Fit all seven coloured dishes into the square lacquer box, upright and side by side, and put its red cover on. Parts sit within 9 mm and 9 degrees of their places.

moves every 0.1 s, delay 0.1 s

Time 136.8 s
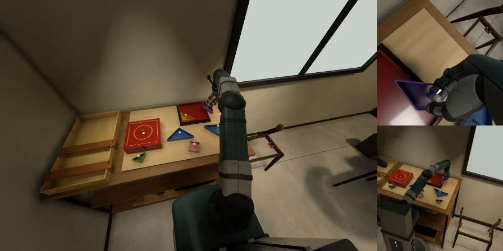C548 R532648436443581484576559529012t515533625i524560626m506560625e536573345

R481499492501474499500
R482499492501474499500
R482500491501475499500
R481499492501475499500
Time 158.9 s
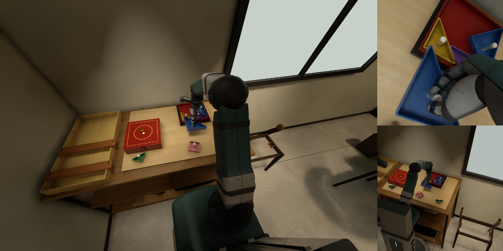C548 R504649394501583444497556583010t515535624i524560626m506560626e523547322

R504500503501477499500
R504500502501477499500
R504501502501479499500
R503502502500480499500
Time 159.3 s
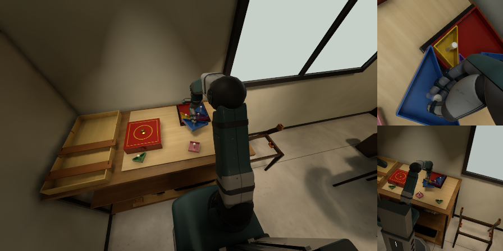C548 R507649395520584449471555578010t515535624i524560626m506560626e522548323

R503503502500481499500
R503504502501483499500
R503505501501485499500
R503507500500486499500
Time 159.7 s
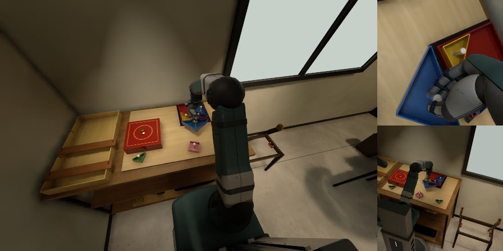C548 R509651396534583456453555569010t515535624i524560626m506560626e522549324

R502511501500489499500
R501514501500493500500
R501516500500497500500
R500515500
